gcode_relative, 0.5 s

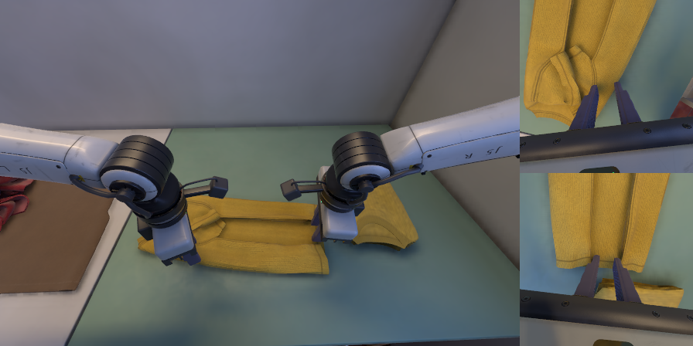R 398 -118 830, 17 -1 -99, 98 -5 17, 26. L 331 160 838, 6 2 -100, -89 -46 -7, 31. Base. Head 3 45. Camera 151 4 1260, 70 4 -71, 5 -100 0

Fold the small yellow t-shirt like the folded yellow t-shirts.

T1 G91 G1 X-10.8 Y8.4 Z30.0 A0.4 B6.2 C0.0 S32.4
T2 G91 G1 X-7.9 Y1.1 Z25.9 A-0.9 B2.2 C-4.3 S34.1
